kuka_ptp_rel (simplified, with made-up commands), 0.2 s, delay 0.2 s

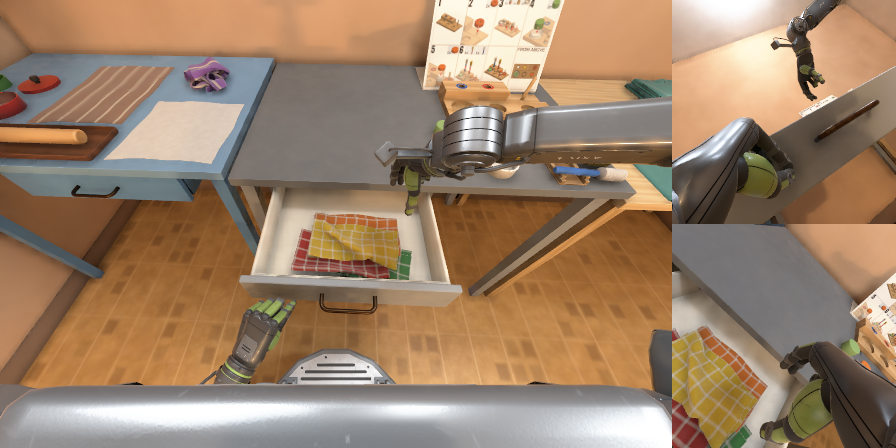R joints 112 46 -114 124 -116 65 -101, 451 -145 916, -5 0 -100, 99 11 -5, 74, tips 15 2 125, 24 91 126, 6 92 125, -10 40 66, -22 39 59. L joints -47 13 -9 114 -22 38 23, 264 101 749, 78 -45 -44, -39 21 -90, 0, tips 14 -40 124, 17 -51 125, 6 -44 70, -10 -40 63, -22 -40 56. Torso joints 349. Base. Head 0 54. Camera 92 -1 1308, 58 0 -81, 0 -100 0

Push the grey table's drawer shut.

R: GRIP(74.2)
L: PTP_REL {A1 1.12, A2 0.22, A3 -0.20, A4 -0.01, A5 0.00, A6 -0.99, A7 0.48}
L: SET_thumb({thumb_x -0.9, thumb_y 1.0, thumb_z 0.7})
L: SET_index({index_x -0.4, index_y -1.0, index_z -0.3})
